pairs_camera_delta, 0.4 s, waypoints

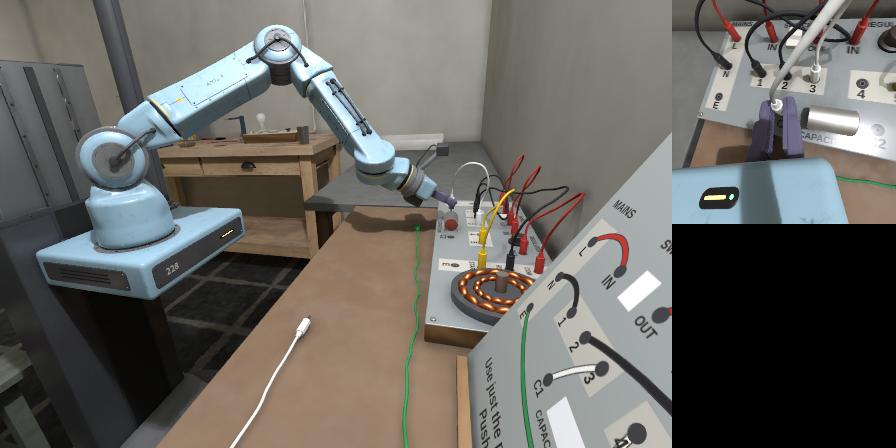R 255 -52 739, 89 42 17, 1 36 -93, 11. Base. Camera 304, -7 -93 -35

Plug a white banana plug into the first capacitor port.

position x=+1 y=+7 z=+3 grip=-11 | base forward=+0 left=+0 turn_left=+0.0
